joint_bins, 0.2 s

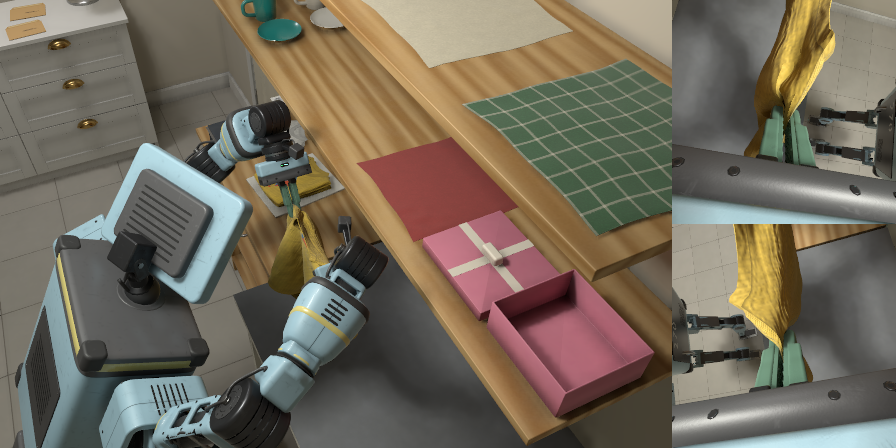R joints 0 143 53 80 -18 84 125, 486 -174 454, 0 57 -82, 100 -1 0, 3. L joints 136 19 -51 76 112 -103 -18, 487 42 455, -1 -58 -82, -100 2 0, 5. Torso joints 365. Base. Camera 157 -948 1449, 28 65 -71, 91 -42 -2

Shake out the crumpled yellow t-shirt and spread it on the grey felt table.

128 128 128 128 128 128 128 1 128 130 129 129 129 127 127 16 128 128 128 128
